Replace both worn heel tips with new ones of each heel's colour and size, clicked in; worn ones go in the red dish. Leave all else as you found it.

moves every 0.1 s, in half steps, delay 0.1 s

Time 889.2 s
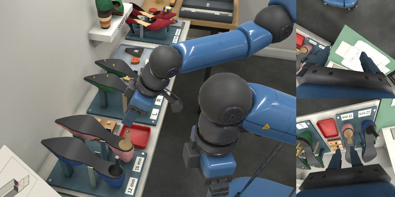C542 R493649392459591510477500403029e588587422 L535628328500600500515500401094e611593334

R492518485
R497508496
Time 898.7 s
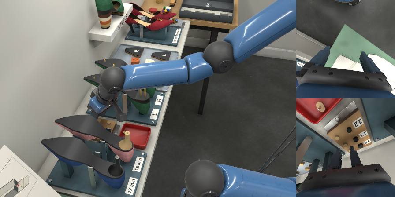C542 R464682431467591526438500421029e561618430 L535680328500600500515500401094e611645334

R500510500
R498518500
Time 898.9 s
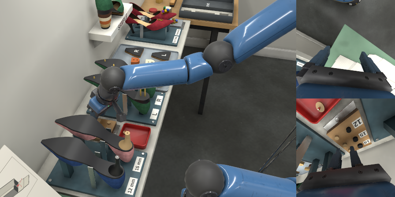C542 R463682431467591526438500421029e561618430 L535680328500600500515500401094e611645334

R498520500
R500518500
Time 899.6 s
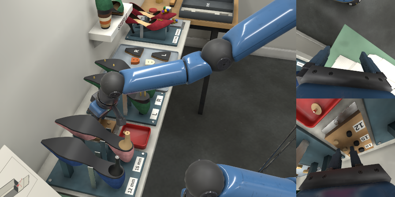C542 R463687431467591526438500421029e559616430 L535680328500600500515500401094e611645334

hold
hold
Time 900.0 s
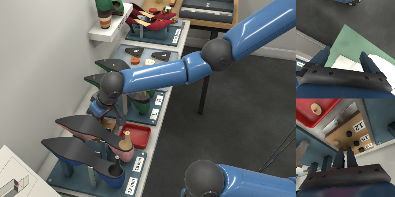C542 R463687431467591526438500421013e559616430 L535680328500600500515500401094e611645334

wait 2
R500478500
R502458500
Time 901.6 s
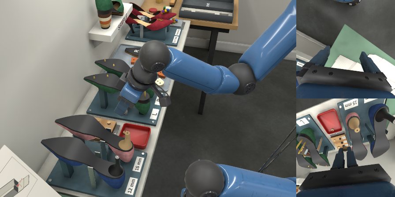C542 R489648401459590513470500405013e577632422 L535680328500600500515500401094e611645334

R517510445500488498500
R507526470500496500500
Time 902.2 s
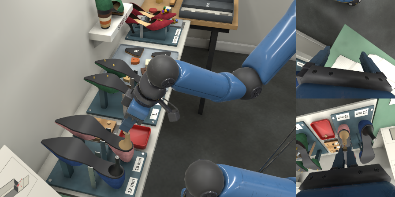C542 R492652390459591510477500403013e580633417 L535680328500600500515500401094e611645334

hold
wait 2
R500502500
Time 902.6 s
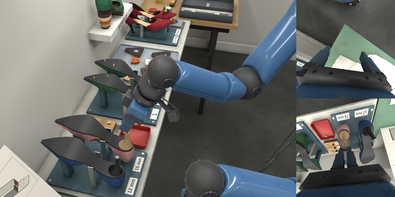C542 R492652390459591510477500403013e580633417 L535680328500600500515500401094e611645334

R500506500
R500512500
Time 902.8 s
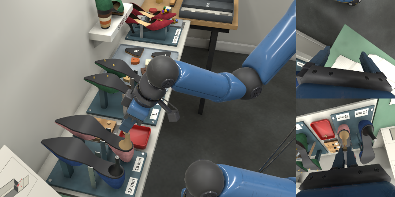C542 R492652390459591510477500403013e580633417 L535680328500600500515500401094e611645334

R500514500
hold
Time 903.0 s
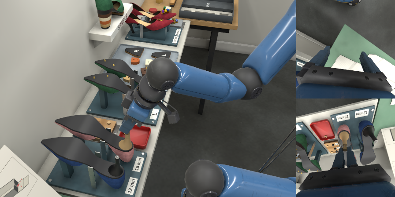C542 R492654390459591510477500403013e581633418 L535680328500600500515500401094e611645334

hold
hold
R500512500
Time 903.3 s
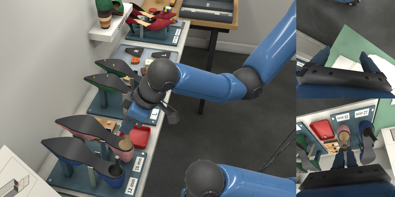C542 R492654390458590510477500403013e581633418 L535680328500600500515500401094e611645334

R500518500
R502522502
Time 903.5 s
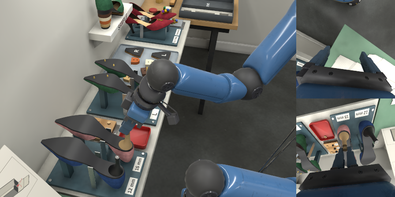C542 R492655390458590510477500403013e581634418 L535680328500600500515500401094e611645334

R502524500
R500528500
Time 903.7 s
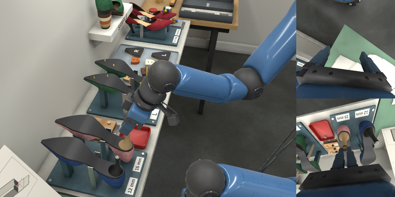C542 R492655390457590510477499403013e581634418 L535680328500600500515500401094e611645334

R500530500
R500530502
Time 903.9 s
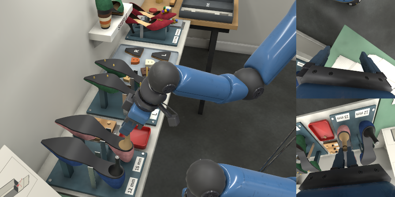C542 R492655390457590510477499403013e582634418 L536680328500600500515500401094e611645334

hold
hold
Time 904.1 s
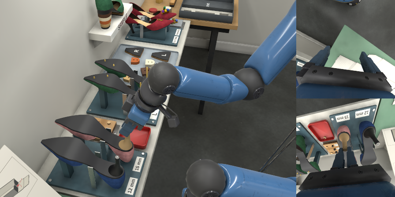C542 R492656390457590510477499403013e582634418 L536680328500600500515500401094e611645334

hold
R500512500
R500504500
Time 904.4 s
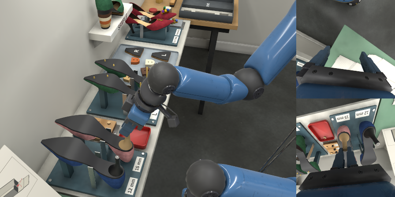C542 R492656390457590510477500403013e582634418 L536680328500600500515500401094e611645334

R502498500
R502496500
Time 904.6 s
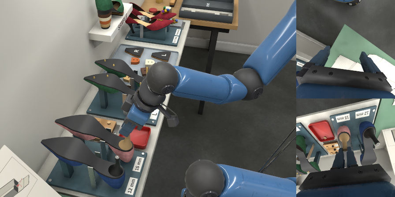C542 R492656390459590510477500403013e581634418 L535680328500600500515500401094e611646334

hold
hold
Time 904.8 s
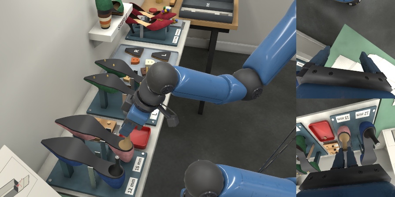C542 R492656390459590510477500403013e581634418 L535680328500600500515500401094e611646334

R502496500500500500516
hold
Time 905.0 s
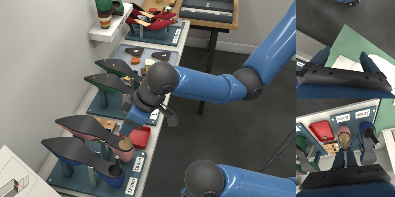C542 R492656390459590510477500403013e581634418 L535680328500600500515500401094e611645334

hold
hold
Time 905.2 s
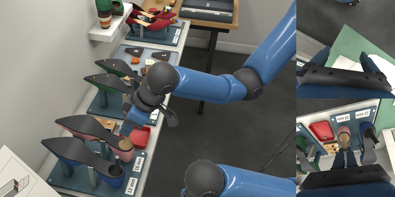C542 R492656390458590510477500403028e581634418 L535680328500600500515500401094e611645334

hold
hold
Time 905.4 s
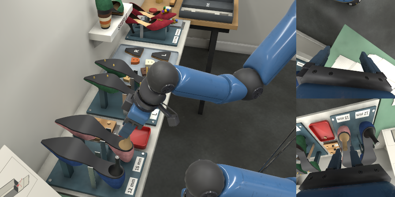C542 R492656390458590510477500403029e581634418 L535680328500600500515500401094e611645334

hold
hold
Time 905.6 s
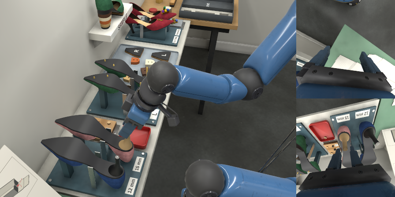C542 R492656390459590510477500403029e581634418 L535680328500600500515500401094e611645334

hold
R500474498
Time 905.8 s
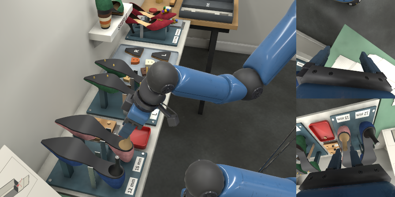C542 R492656390459590510477500403029e581634418 L535680328500600500515500401094e611645334

R496452488500500500497
R489460455
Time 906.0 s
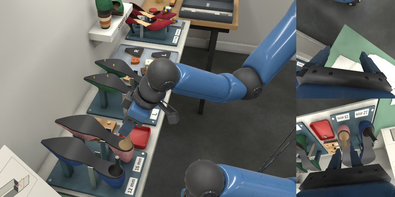C542 R491650389459590510477500403029e579632417 L535680328500600500515500401094e611645334

R481482422
R479496408
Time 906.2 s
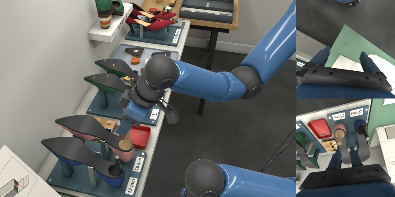C542 R490648383459591510477500403026e578630415 L535680328500600500515500401094e611645334

R482502414
R489514443
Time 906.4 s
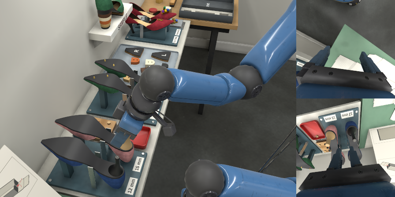C542 R487649371459591510477501403026e574622406 L535680328500600500515500401094e611645334

R494522475
R497518492
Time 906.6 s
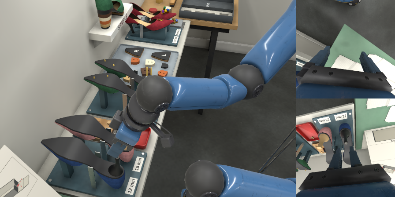C542 R487650368459591510477501403026e574621405 L535680328500600500515500401094e611645334

hold
R500500500
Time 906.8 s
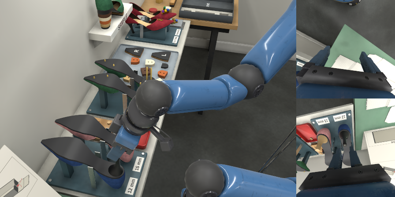C542 R486652367459591510477500403026e574621405 L535680328500600500515500401094e611645334

hold
hold
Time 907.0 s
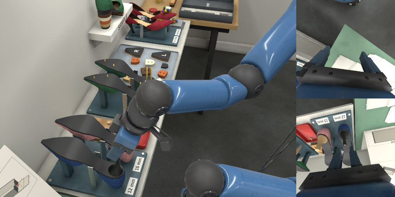C542 R486652367459590510477500403026e574621405 L535680328500600500515500401094e611645334

hold
R500510500
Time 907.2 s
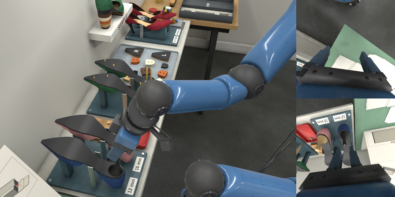C542 R486652367459590510477500403026e574621405 L535680328500600500515500401094e611645334

R500518500
R500520500
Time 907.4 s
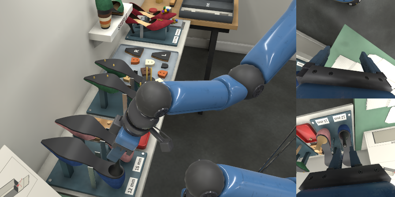C542 R486653367459591510477500403026e574621405 L535680328500600500515500401094e611645334

R500518500
R500512500
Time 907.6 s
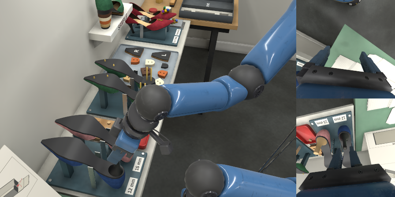C542 R486656367459590510477500403026e575622405 L535680328500600500515500401094e611645334

hold
hold
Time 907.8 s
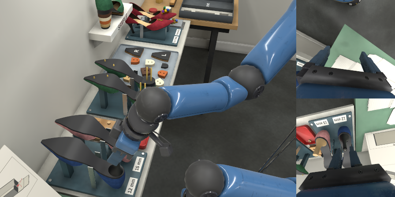C542 R486657367459591510477500403026e575622405 L535680328500600500515500401094e611645334

R500500500500500500474
hold
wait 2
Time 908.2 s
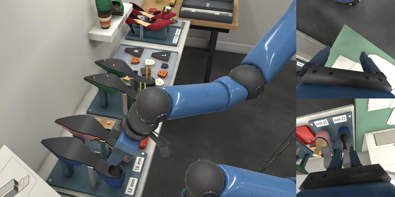C542 R486657367459591510477500403019e575622405 L535680328500600500515500401094e611645334

hold
R500498500
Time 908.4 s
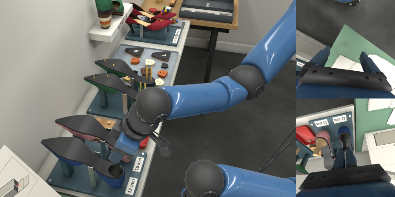C542 R486657367459591510477500403010e575622405 L535680328500600500515500401094e611645334

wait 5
R500496500
hold
hold
R500488500
R500478500
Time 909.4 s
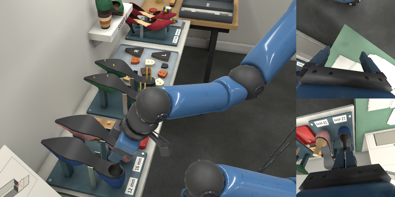C542 R486657367459591510477500403010e575622405 L535680328500600500515500401094e611645334

R500464500
R501452504
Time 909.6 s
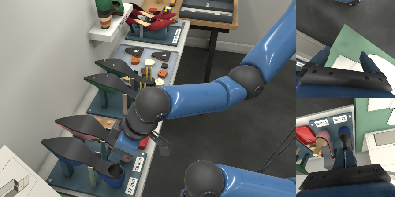C542 R486656367460591510477501403010e574622405 L535680328500600500515500401094e611646334

R505446517
R508454537
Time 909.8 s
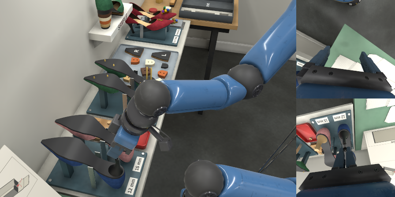C542 R486649368458590510477500403010e573621405 L535680328500600500515500401094e611645334

R510474565
R515498591
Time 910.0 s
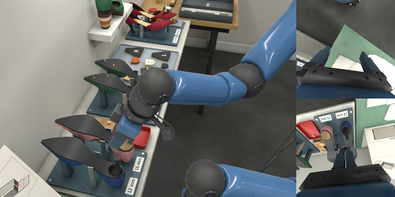C542 R487644373458590509477500403010e574624408 L535680328500600500515500401094e611645334

R518506600
R520504602
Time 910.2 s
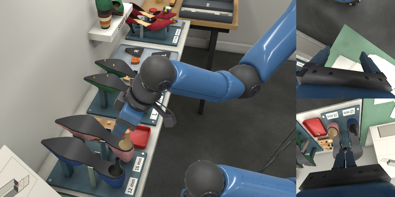C542 R488644381458590510477500403010e575626411 L535680328500600500515500401094e611645334

R520504600
R518510598
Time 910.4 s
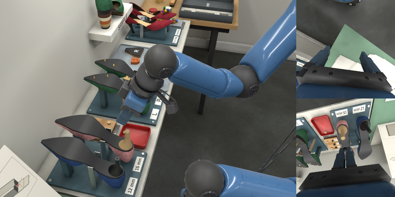C542 R491645393458590509477500403010e578631418 L535680328500600500515500401094e611645334

R515522595
R516540585
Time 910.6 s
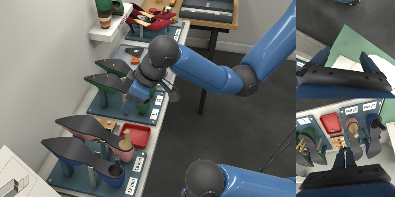C542 R493645404458590509477500403010e580635423 L535680328500600500515500401094e611645334

R512564563
R506586538
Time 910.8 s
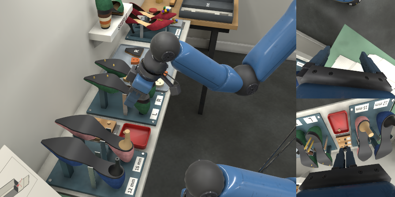C542 R495652415459591510477500403010e586640430 L535680328500600500515500401094e611645334

R503596516
R501596504
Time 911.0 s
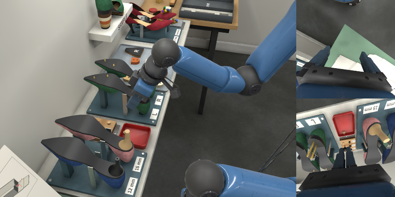C542 R495659418459591510477500403010e588641432 L535680328500600500515500401094e611645334

R500576500
R502554500
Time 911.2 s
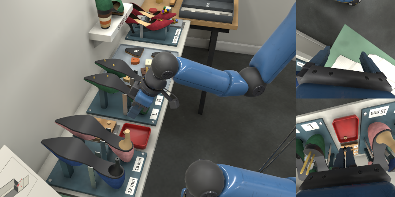C542 R495670419459591510477500403010e592643433 L535680328500600500515500401094e611645334

R502528500
hold
